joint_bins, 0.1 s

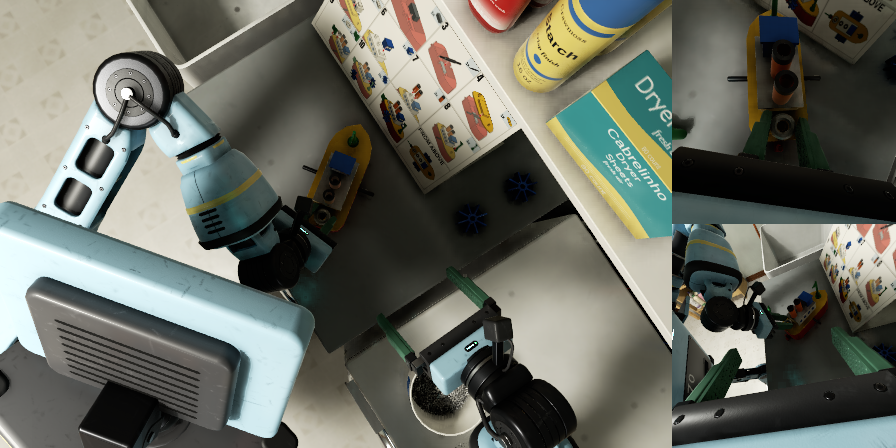R joints 101 43 -30 108 -67 89 -6, 458 -144 317, 5 80 -60, 97 -18 -16, 110. L joints 140 16 -109 127 -113 85 123, 448 54 90, 58 10 -81, 17 -99 0, 30. Torso joints 381. Base. Camera 405 -33 1069, 5 6 -100, 73 -69 0

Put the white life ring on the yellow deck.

128 128 128 128 128 128 128 255 127 128 127 128 127 128 129 42 128 128 128 128
